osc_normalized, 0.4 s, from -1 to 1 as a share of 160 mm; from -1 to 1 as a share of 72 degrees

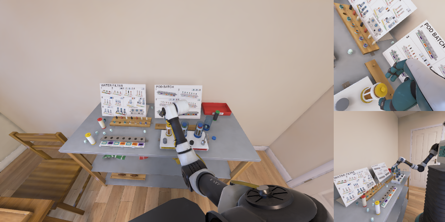R 569 -253 170, 0 0 -100, 100 5 0, 47, tips 15 16 124, 24 78 125, 6 78 126, -10 40 66, -21 39 59. Base. Head -22 40. Camera 71 -34 723, 71 -29 -64, -38 -93 0

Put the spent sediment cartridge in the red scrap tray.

[0.000, 0.001, -0.105, 0.001, 0.003, 0.000, 0.01, 0.000, 0.000, 0.000, 0.000, 0.000, 0.000, 0.000, 0.000, 0.000, 0.000, 0.000, 0.000, 0.000, 0.000, 0.000, 0.000, 0.000, 0.000, 0.000, 0.000]
